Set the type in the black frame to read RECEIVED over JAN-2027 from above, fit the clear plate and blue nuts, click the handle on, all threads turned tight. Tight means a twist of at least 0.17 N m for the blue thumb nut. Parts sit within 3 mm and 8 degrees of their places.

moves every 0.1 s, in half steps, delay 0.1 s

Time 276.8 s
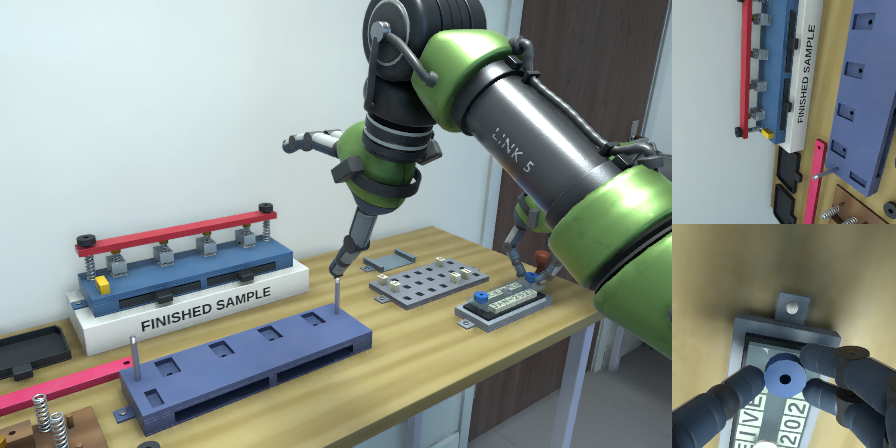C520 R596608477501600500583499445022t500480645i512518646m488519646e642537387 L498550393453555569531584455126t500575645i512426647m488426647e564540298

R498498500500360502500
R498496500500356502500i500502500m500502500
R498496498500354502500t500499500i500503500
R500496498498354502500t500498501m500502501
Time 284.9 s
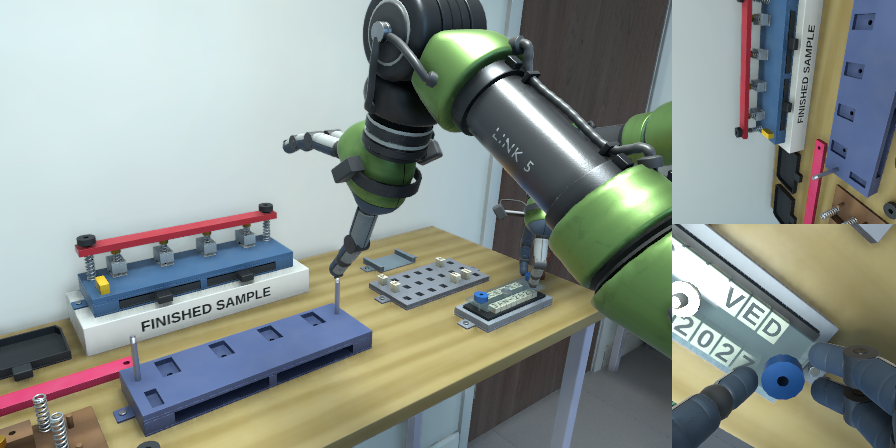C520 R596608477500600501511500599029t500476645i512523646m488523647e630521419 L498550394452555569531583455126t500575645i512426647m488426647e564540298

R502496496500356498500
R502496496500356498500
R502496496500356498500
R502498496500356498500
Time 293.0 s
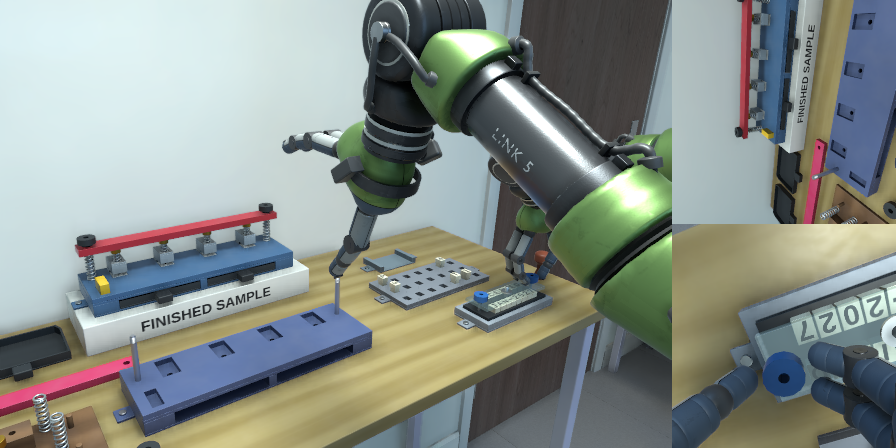C520 R596608477500600499410499456029t500476645i512522646m488523647e628530400 L498550393453555569531583455126t500575645i512426647m488426647e564540298

R504496500502432498500
hold
R500500498502492500500
R500500498
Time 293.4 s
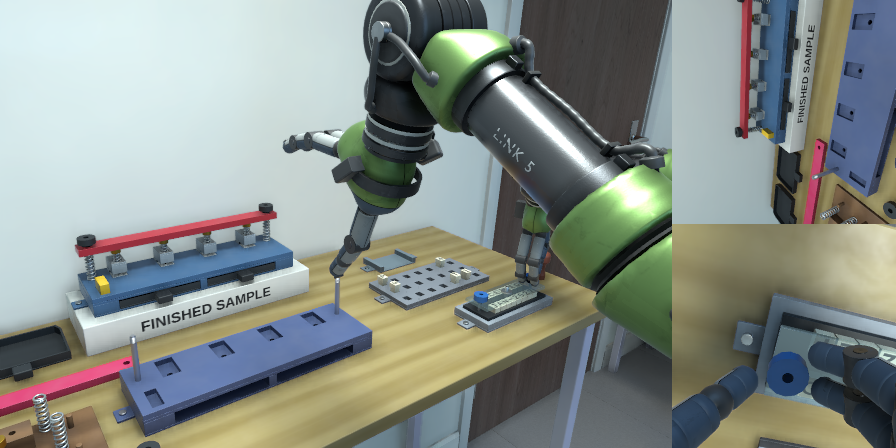C520 R596608477501600500442500418029t500476645i512522646m488523647e633534393 L498549393453555569531584455126t500575645i512426647m488426647e564540298

hold
Rt500504500i500495500m500495500
R502498496500504500500
R502498498500508500500t500504500
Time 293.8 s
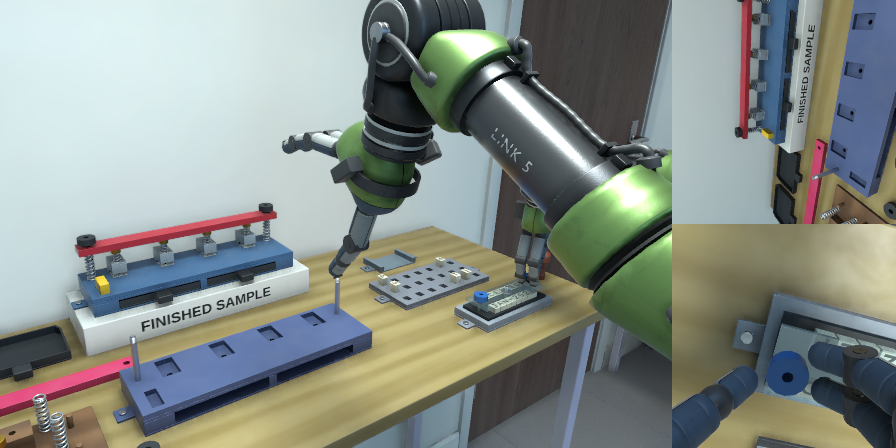C520 R596608477500600500443501418028t500477645i512522646m488522647e633535392 L498550394453555569531583455126t500575645i512426647m488426647e564540298

R500498498500510500500t500504500i500496500m500495500
R500500498500516500500t500501500i500499500m500499500
R500500498500528500500t500507498i500494498m500494498
R502500498500546500500t500513495i500490496m500490496
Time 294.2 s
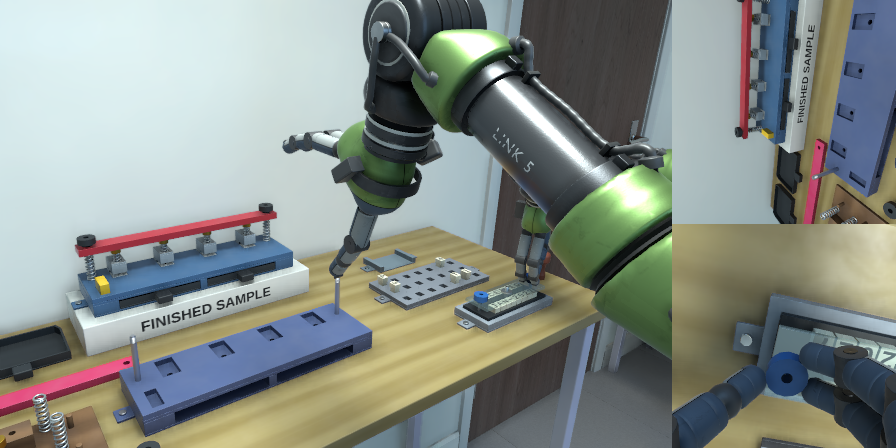C520 R596608477500600500438501421019t500481645i512517647m488517647e633534393 L498550393453555569531583455126t500575645i512426647m488426647e564540298

R502500498500580500500
R502500498500610500500t500513495i500490497m500490497
R502500498500630500500t500513495i500490497m500490497
R502498496500638500500t500514494i500488496m500489496
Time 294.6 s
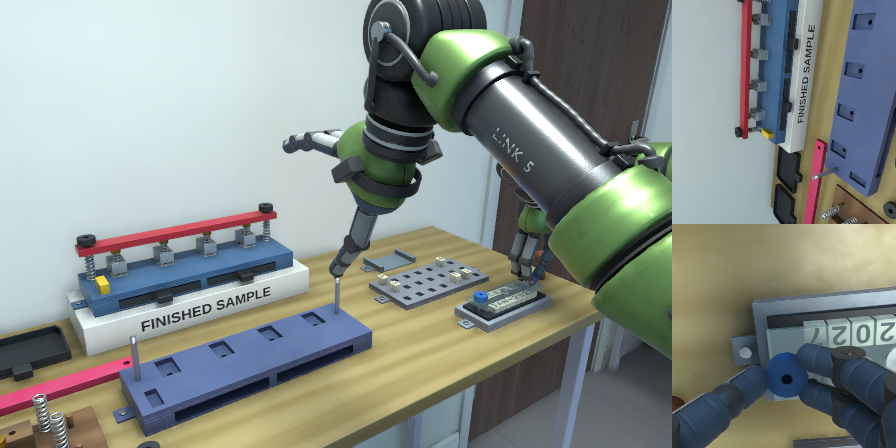C520 R596608477500600500413500450015t500483644i512516646m488515646e628531399 L498549393453555569531583455126t500575645i512426647m488426647e564540298

R502498496500642500500
R502498496498642498500i500489496
R502498496498642498500
R502498496498642500500
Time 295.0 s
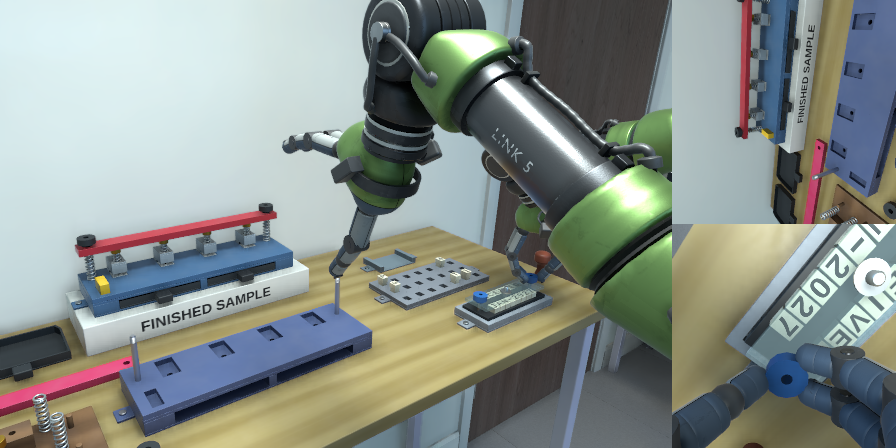C520 R596609477499600501404499527015t500483644i512515646m488515646e622523412 L498550394453555569531583455126t500575645i512426647m488426647e564540298

R502498496498642500500
R500498496498642500500
R500498498498642500500
R500498498498642502500
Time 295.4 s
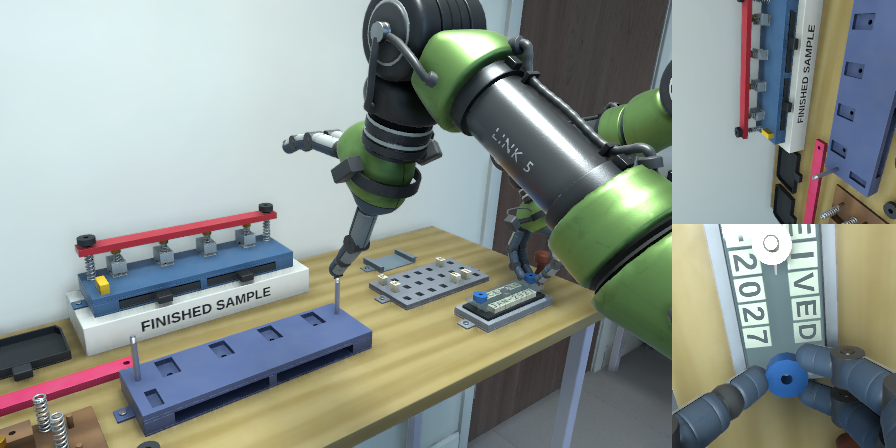C520 R596609477500600501453500588015t500483644i512515646m488515646e623517421 L498550393453555569531583455126t500575645i512426647m488426647e564540298

R500498498500642502500
R500498498500642502500
R500498500500644502500
R500498500500644502500
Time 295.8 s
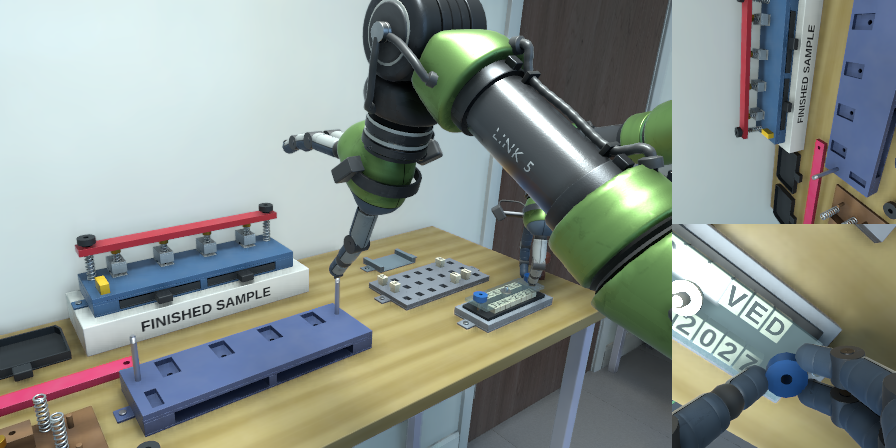C520 R596609476501600500531499595015t500483644i512515646m488515646e631522418 L498550393453555569531583455126t500575645i512426647m488426647e564540298

R500498500500642502500
R500498500500642502500
R500498500500642502500
R500498500500642502500
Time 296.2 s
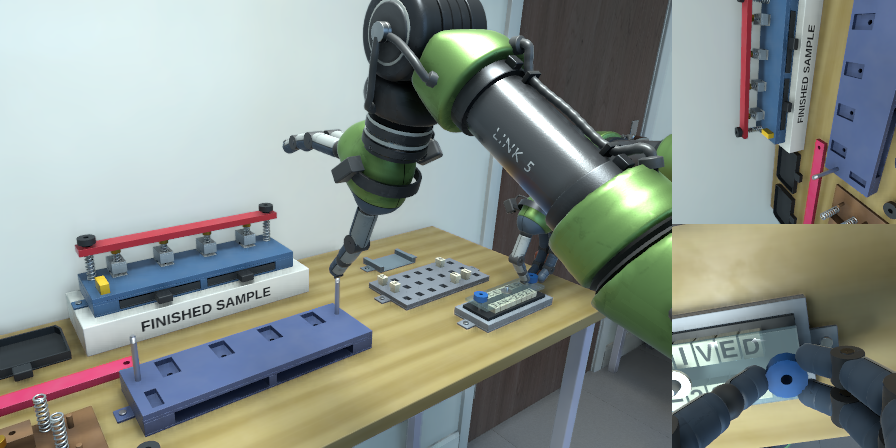C520 R596609477501600500590499543015t500483644i512515646m488515646e638531405 L498549393453555569531583455126t500575645i512426647m488426647e564540298

R502500500502642502500
R502500500502640502500
R502498498502632502500
R502498500502622502500
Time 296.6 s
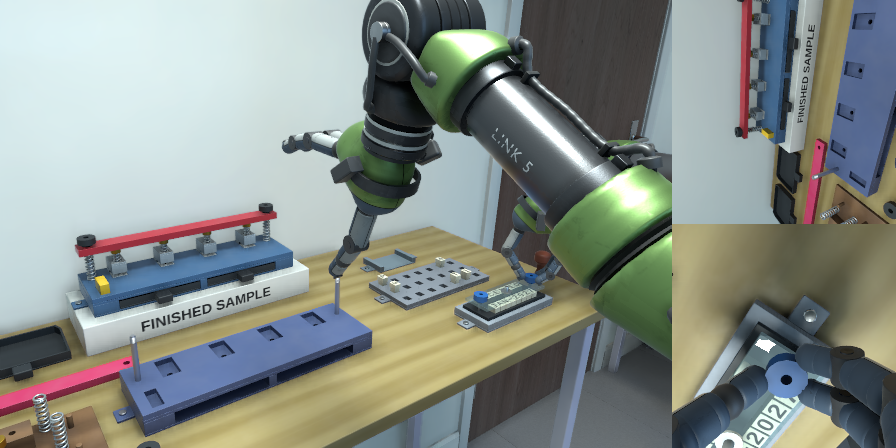C520 R596609477501600499593499464015t500483644i512515646m488515646e642536391 L498550393453555569531583455126t500575645i512426647m488426647e564540298

R500498500504590502500
hold
hold
R500498500500506500500
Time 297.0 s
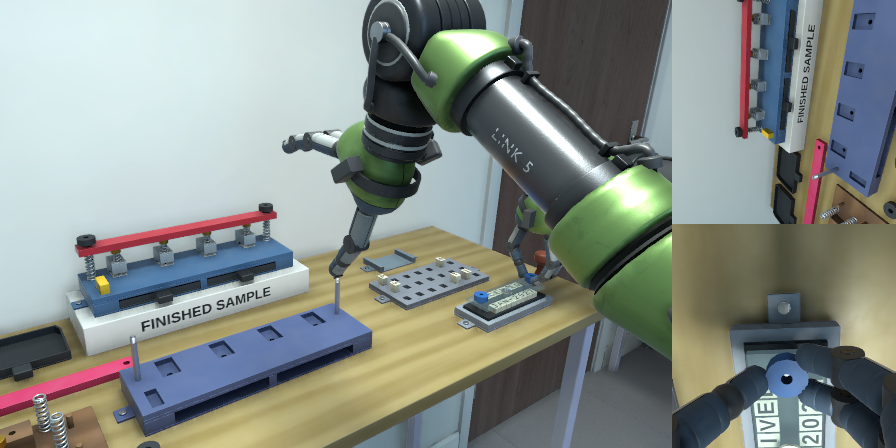C520 R596609477500600500559500420015t500483644i512515646m488515646e642538385 L498550393453555569531583455126t500575645i512426647m488426647e564540298

hold
hold
hold
R502498498500498500500t500510496i500492497m500492497
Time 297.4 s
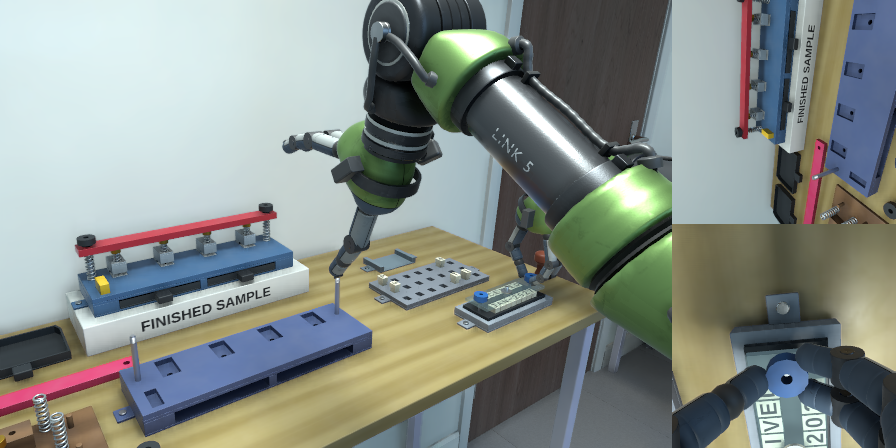C520 R596609477500600500557500418015t500483644i512515646m488515646e642538386 L498550394453555569531583455126t500575645i512426647m488426647e564540298

R502496498500494500500t500503499i500498499m500498499
R502496498500484500500t500499500i500501500m500501500
R502496498500470500500t500498500i500502500m500502500
R502498498500440500500t500497500i500503500m500503500
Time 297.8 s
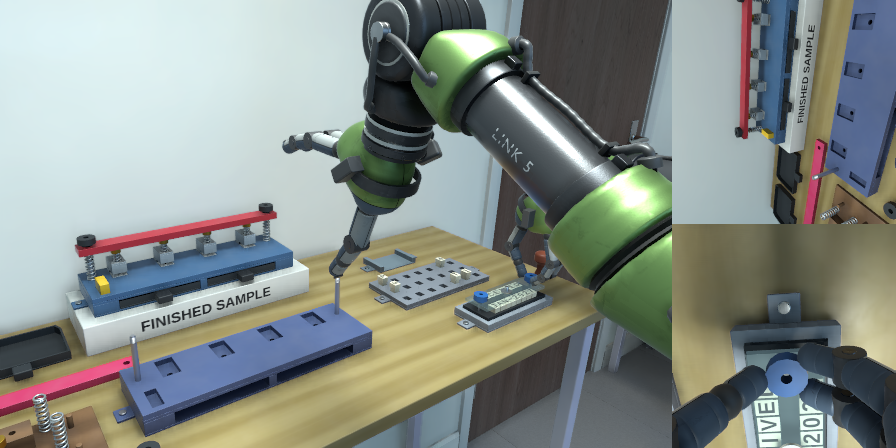C520 R596608477500600500562500421018t500482644i512517646m488516646e642538386 L498550394453555569531583455126t500575645i512426647m488426647e564540298

R502498496500408500500t500497500i500503500m500503500
R500498496500382500500
R498498498500366502500
R498498500500358502500i500502500m500503500
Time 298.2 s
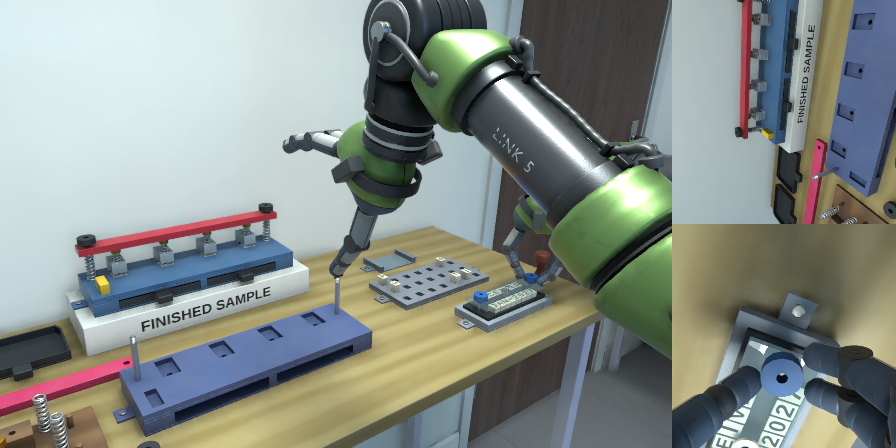C520 R596609476501600500592499462024t500478644i512520646m488519646e642537389 L498550393453555569531584455126t500575645i512426647m488426647e564540298

R500498500500354504500
R500496498500352502500t500499500i500502500
R500496498498352502500t500498501m500502501
R500496496498352500500
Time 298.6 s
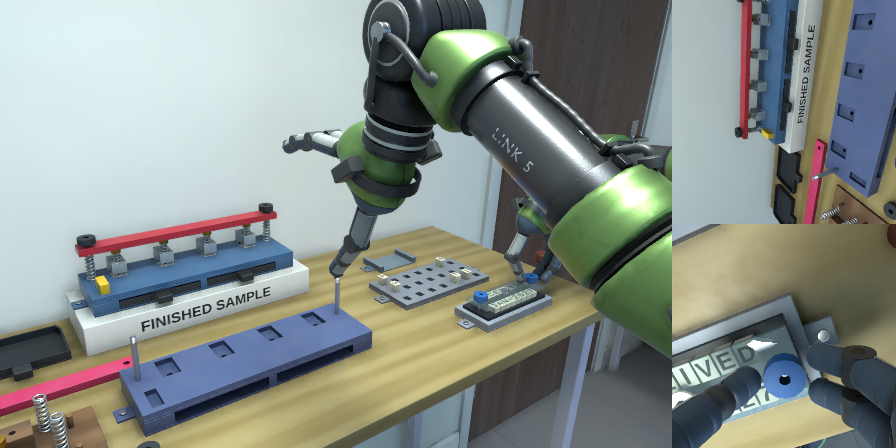C520 R596609477501600501591499542027t500478645i512522646m488521646e639532402 L498550394453555569531583455126t500575645i512426647m488426647e564540298

R502496496498352500500
R502496496498352500500i500501500
R502496496498352500500
R502496496498354500500
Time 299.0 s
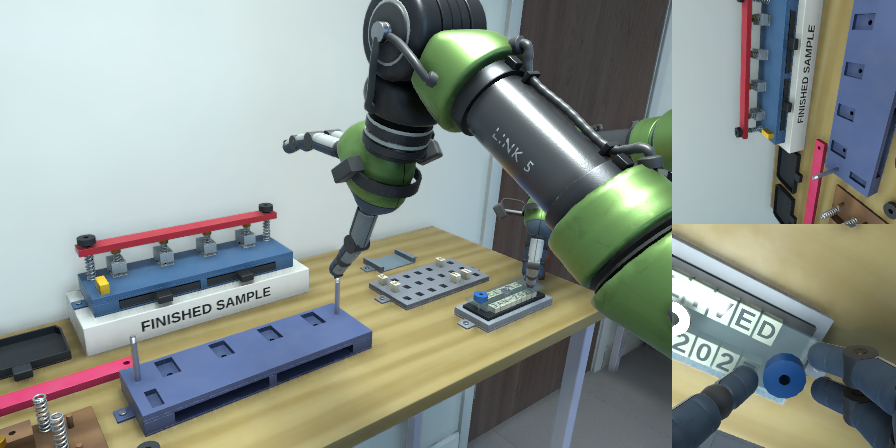C520 R596609477500600501529499596029t500476645i512522646m488523647e632523416 L498550394452555569531583455126t500575645i512426647m488426647e564540298

R502496496498354498500
R502496496498354498500
R502496496500352498500
R502496496500352498500
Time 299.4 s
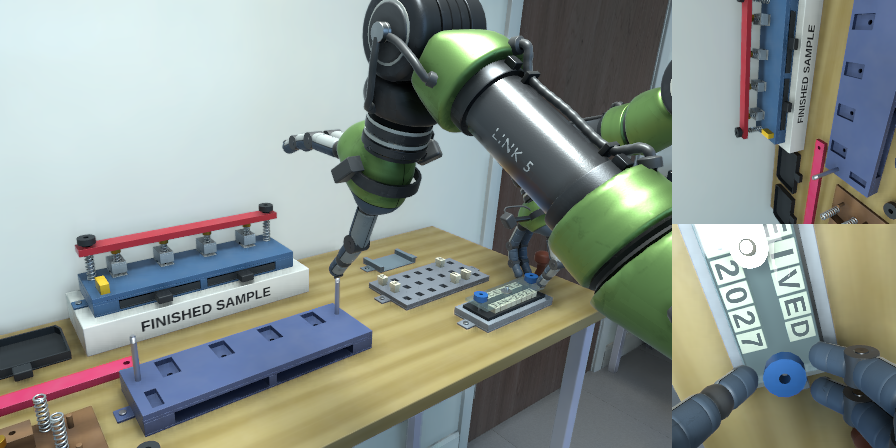C520 R596609477500600500448500586030t500476645i512523646m488523647e624516422 L498550394452555569531583455126t500575645i512426647m488426647e564540298

R502498496500352498500
R502496498500352498500
R502498498500354498500
R502498498500354498500
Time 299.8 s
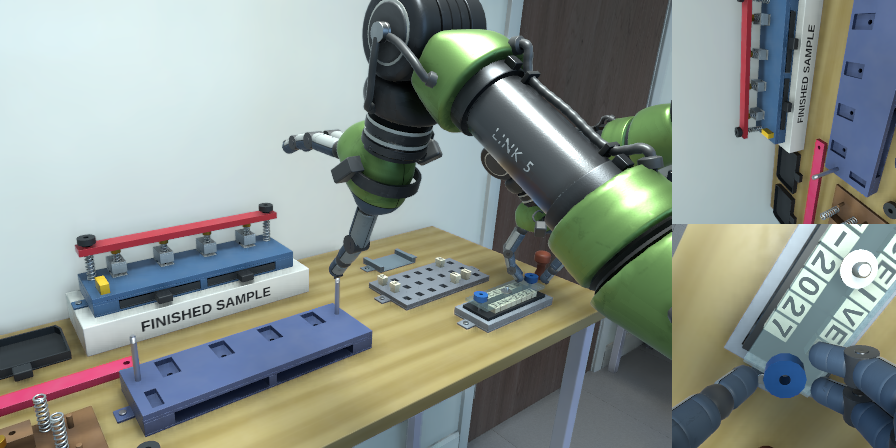C520 R596608477499600500402499518030t500476645i512523646m488523647e622522413 L498550393453555569531583455126t500575645i512426647m488426647e564540298

R502498498500352498500
R502498498502352500500
R502498498502352500500
R502498498502354500500
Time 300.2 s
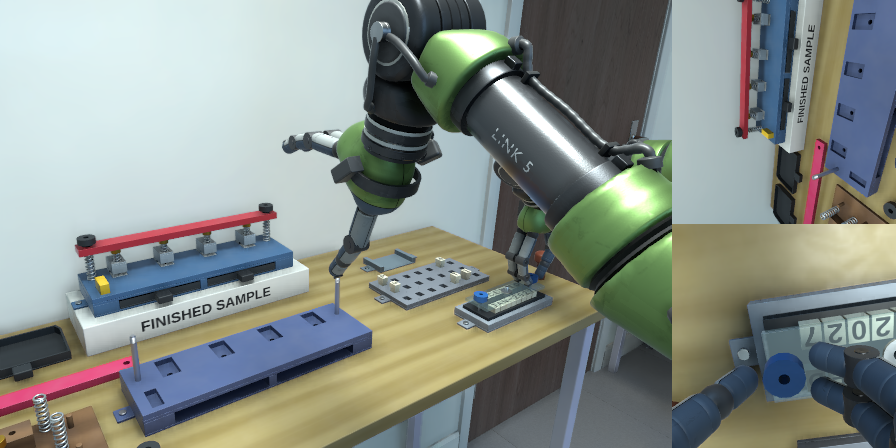C520 R596609477500600499421499439030t500476645i512523646m488523647e629531399 L498550393453555569531583455126t500575645i512426647m488426647e564540298

R502498500502354500500
R502498500502360502500
R502498500502370502500
R500496502504388502500
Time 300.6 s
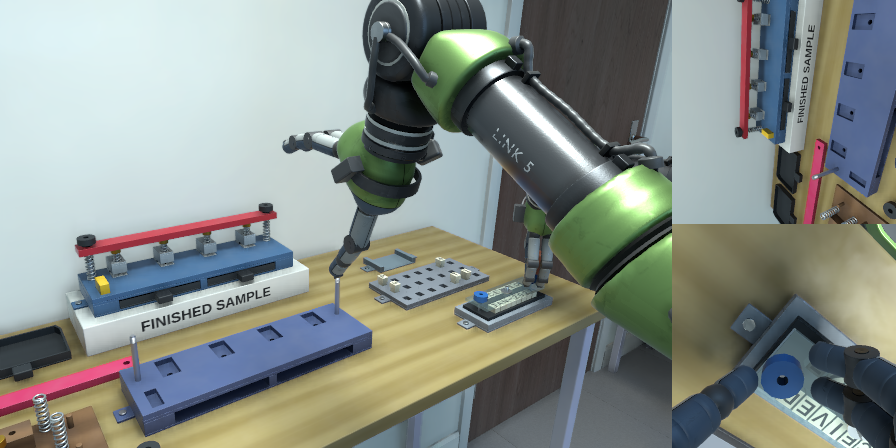C520 R596609477500600498491498400030t500476645i512523646m488523647e637536388 L498550393453555569531583455126t500575645i512426647m488426647e564540298

R500496502504426502500
R500496502504462502500
hold
hold
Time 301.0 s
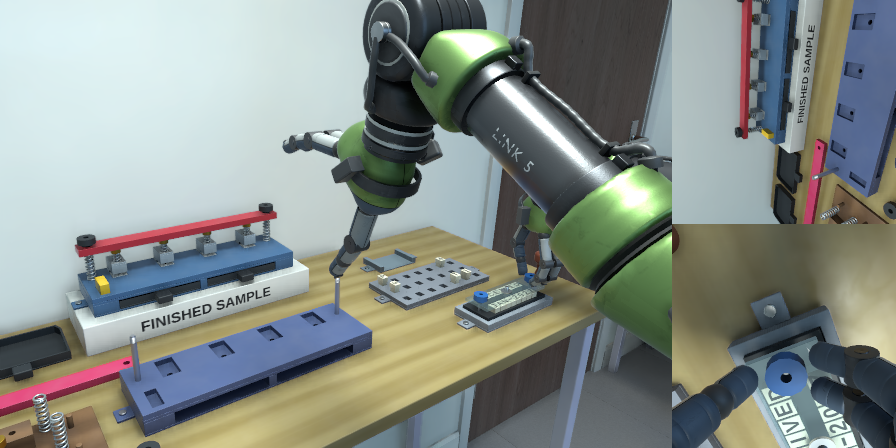C520 R596608477500600500532500405030t500476645i512523646m488523647e641538385 L498550394453555569531583455126t500575645i512426647m488426647e564540298

hold
R502500498t500502500i500499501m500498500
R500502496500502500500t500505500i500496501m500494500
R500502496500504500500i500496500
R500500498500506500500t500505500i500494500m500494500
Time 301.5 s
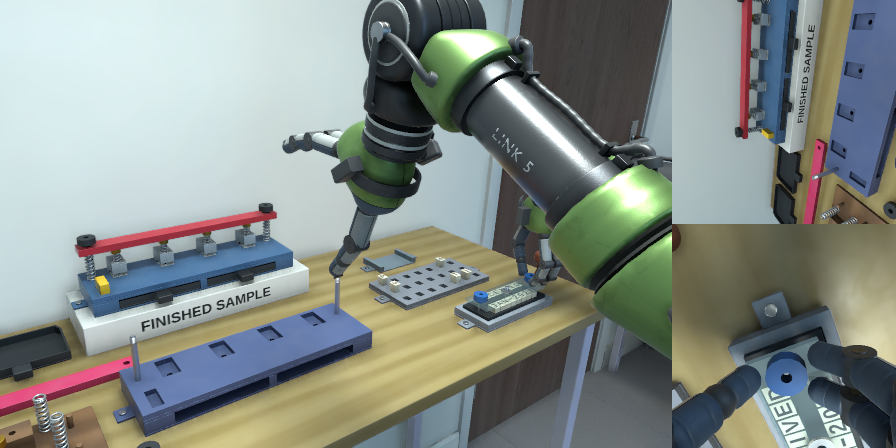C520 R596608477500600500532500405025t500479645i512521647m488520647e641538385 L498550394453555569531583455126t500575645i512426647m488426647e564540298

R500500498500506500500t500505500i500494500m500494500
R500498498500508500500t500505500i500495500m500494500
R502498498500512500500t500499500i500498500m500494500
R502498498500516500500t500502499i500498499m500498499
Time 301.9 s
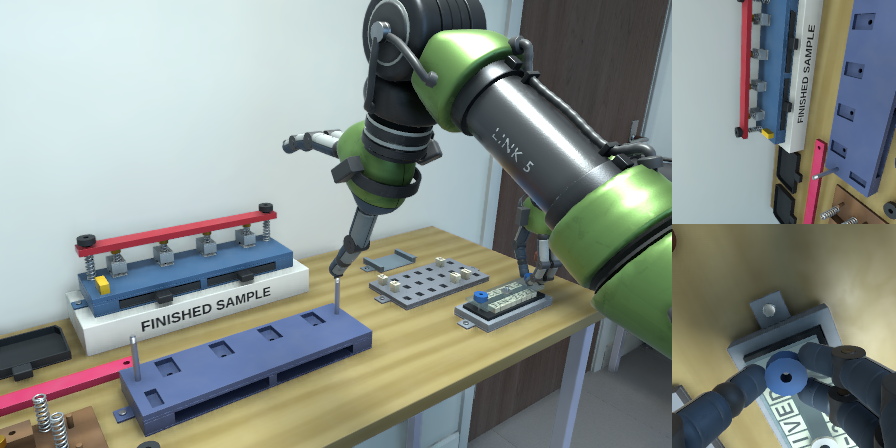C520 R595609477500600500528500404016t500482646i512517647m488514647e641538385 L498550394453555569531583455126t500575645i512426647m488426647e564540298

R500500498500522500500t500514494i500489496m500490496
R500500500500534500500t500525488i500481492m500483491
R502500500500562500500m500483492
R502500500500594500500m500483492
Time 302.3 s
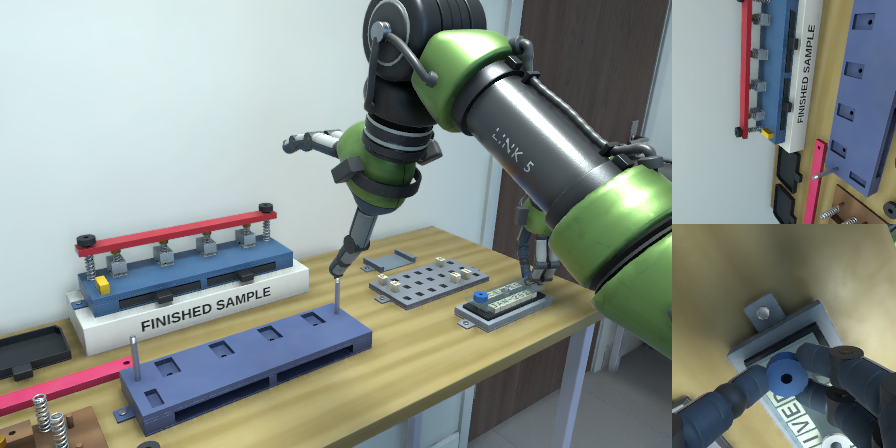C520 R596609477500600500514500401012t500484645i512515646m488513646e640537385 L498550393453555569531583455126t500575645i512426647m488426647e564540298

R502500500500616500500t500521490
R502500500502626500500
R502500500502628498500t500524488i500480491m500481491
R504498500502622498500t500527486i500478490m500479490
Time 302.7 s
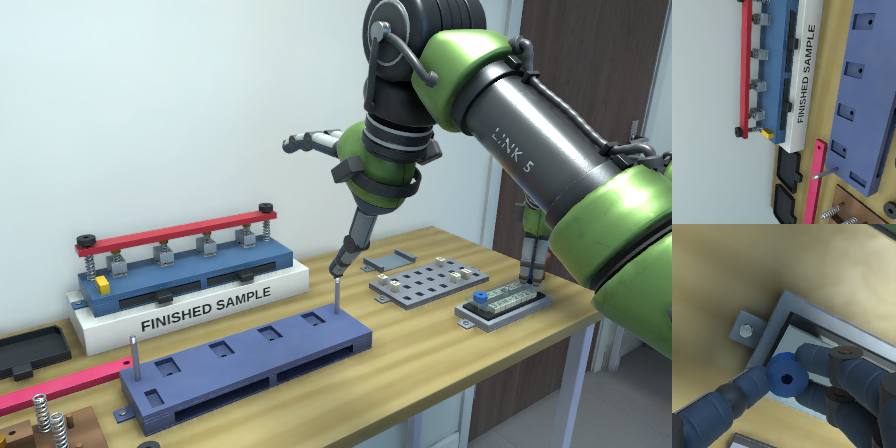C520 R596609477499600499452499412012t500485644i512515646m488512646e635536390 L498550393453555569531583455126t500575645i512426647m488426647e564540298

R502498500502588498500t500529484i500476489m500477489
hold
R502498500500518500500
R502498498m500477488
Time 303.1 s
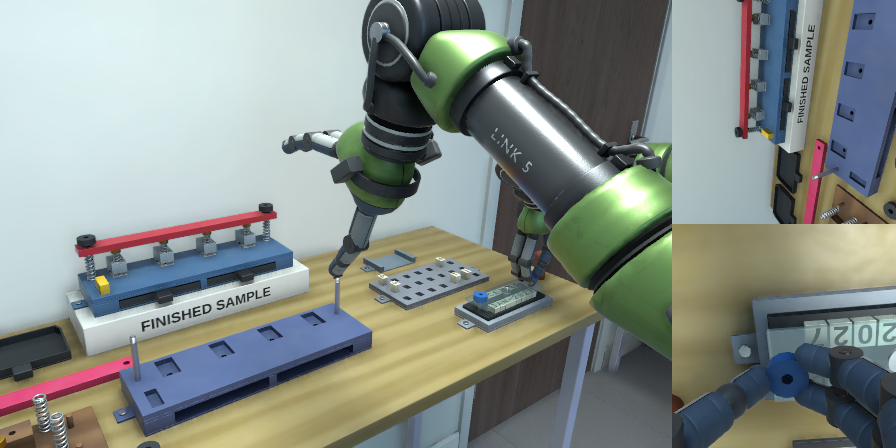C520 R596609477500600500418501443011t500485644i512515646m488512646e629532398 L498550394453555569531583455126t500575645i512426647m488426647e564540298

R502498498500502500500
hold
hold
R500500498500548500500
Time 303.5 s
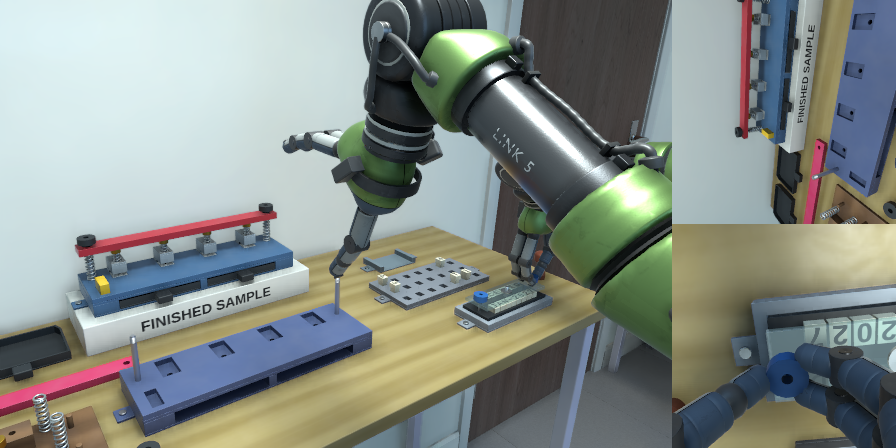C520 R596609477500600500417500444011t500485644i512515646m488512646e629532398 L498550393453555569531583455126t500575645i512426647m488426647e564540298

R502500498500596500500
R502500498500636500500
R504500498500650498500
R504498496500654498500
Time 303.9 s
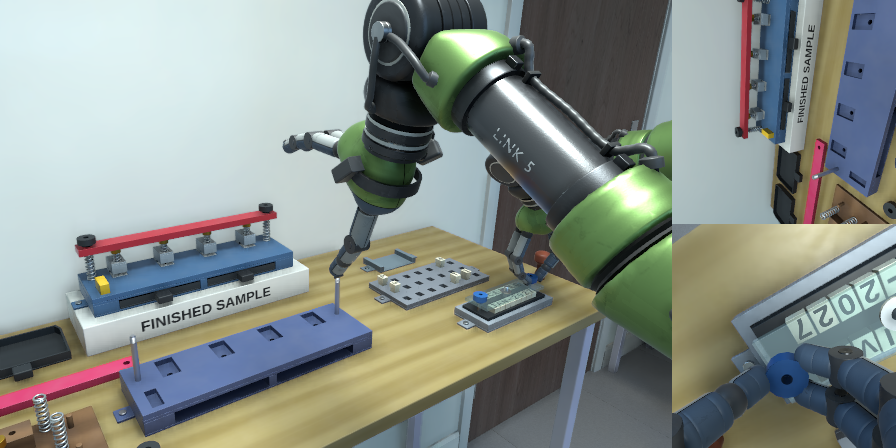C520 R596609477499600500400499492011t500485644i512514646m488512646e625527405 L498549393453555569531584455126t500575645i512426647m488426647e564540298

R504498496498646498500
R504498496498606498500
R504498498
hold
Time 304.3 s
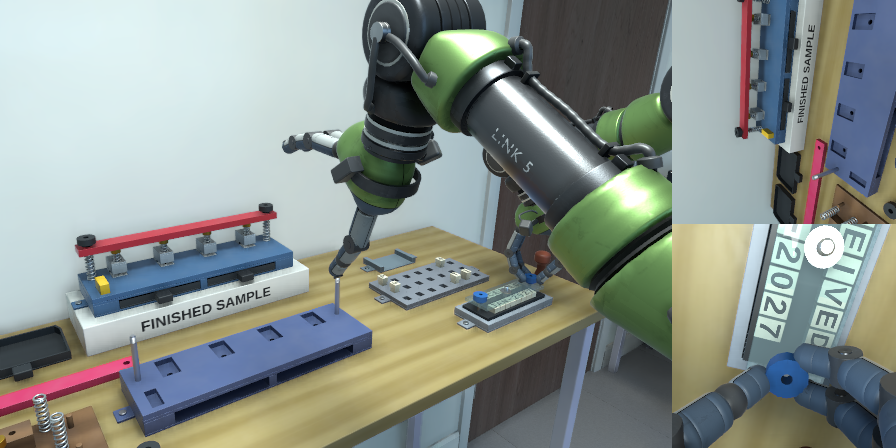C520 R596609477500600500421500561011t500485644i512514646m488512646e621518418 L498550394453555569531583455126t500575645i512426647m488426647e564540298

R504498498500508500500
R502498498
hold
hold
R500498498500550500500
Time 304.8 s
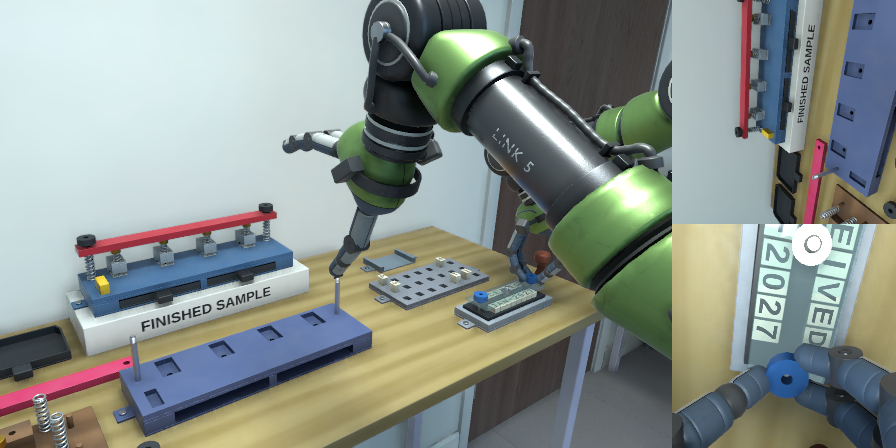C520 R596609477500600500424500565011t500485644i512514646m488512646e621517419 L498549393453555569531583455126t500575645i512426647m488426647e564540298

R500498496500596500500
R500498496500634500500
R502500496500640500500
R502498496498604500500
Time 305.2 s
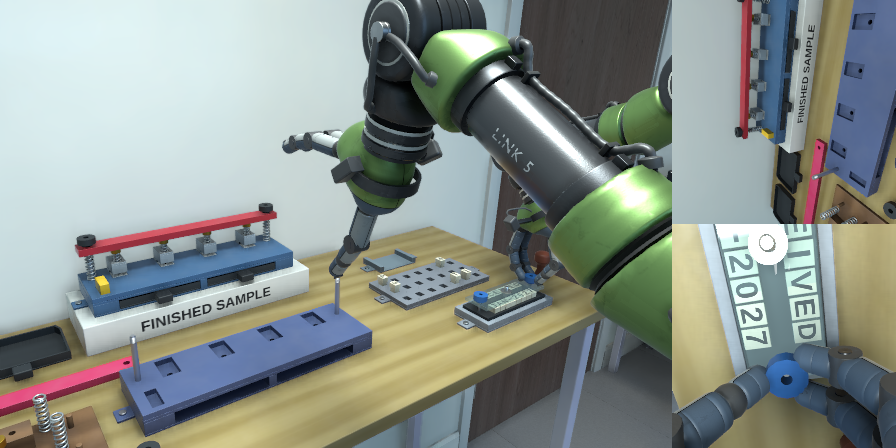C520 R596609477500600501456500590011t500485644i512514646m488512646e623516422 L498550393453555569531583455126t500575645i512426647m488426647e564540298

R502498496498560500500
hold
hold
hold
